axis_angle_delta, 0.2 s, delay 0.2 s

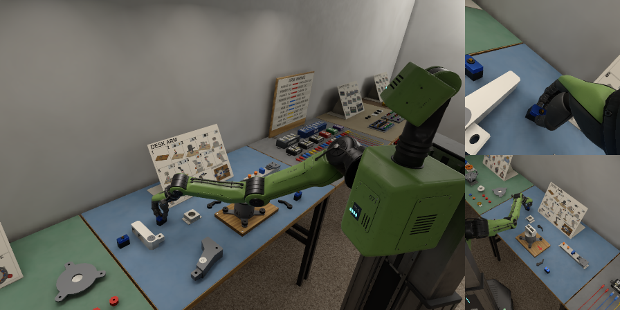R 621 -502 39, 0 0 -100, 62 -79 0, 15, tips 15 31 124, 24 60 125, 7 61 125, -10 40 61. Base. Camera 600 458 826, -24 -85 -46, -97 24 6

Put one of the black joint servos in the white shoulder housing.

position: 0.1 0.1 2.5; rotation: 0.00 0.06 -1.00 1.0; gripper: 0.1; thumb: 0.2 1.9 -0.7; index: -0.2 -1.1 -0.4; middle: -0.1 -0.9 -0.4; ring: 0.0 0.1 -0.4
base: 0.0 0.0 0.0
